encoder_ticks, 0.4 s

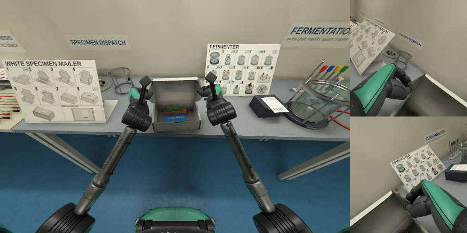R joints 18 12 -22 122 -21 -65 100, 581 -116 990, 74 48 -47, 59 -80 11, 0, tips 16 39 124, 20 53 126, 5 50 124, -12 48 120, -28 49 109. L joints 18 13 -28 124 -31 -71 109, 563 111 990, 79 -40 -46, -50 -86 -12, 0, tips 15 -42 124, 19 -55 125, 5 -53 124, -12 -50 120, -27 -51 109. Torso joints 244. Base. Head 0 40. Camera 138 0 1296, 68 0 -73, 0 -100 0
2249,2179,1798,3439,1804,1311,3181,0,16,39,124,20,53,126,5,50,124,-12,48,120,-28,49,109,2251,2197,1727,3460,1700,1236,3284,0,15,-42,124,19,-55,125,5,-53,124,-12,-50,120,-27,-51,109,244,0,0,2048,2048,2503

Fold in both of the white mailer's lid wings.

2300,2190,1767,3379,1787,1319,3234,0,12,58,116,19,35,118,4,47,122,-12,48,120,-28,49,109,2292,2190,1717,3401,1694,1254,3309,0,14,-62,115,20,-39,118,5,-47,122,-12,-49,120,-27,-51,109,244,0,0,2048,2048,2503
